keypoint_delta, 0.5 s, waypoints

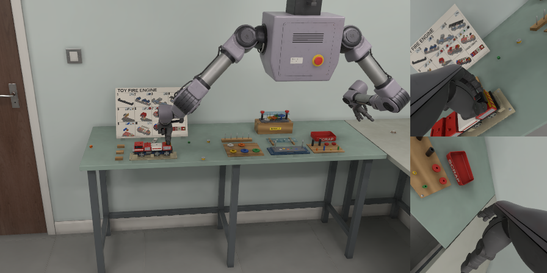R 897 742 2047, 63 76 -15, -14 30 94, 96, tips 15 -12 123, 26 105 124, 5 106 125, -16 106 122, -40 102 103. L -175 845 1928, 0 100 -1, 10 -1 -99, 21, tips 15 -29 124, 22 -65 125, 5 -64 125, -12 -43 56, -28 -41 51. Base. Camera 934, 1 39 92, 100 -2 0

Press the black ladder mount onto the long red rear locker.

R500500500t500500500i500500500r500500500 L500502500500500496500500504t500503500i500498500m500498500r500500500l500500500 B500500500
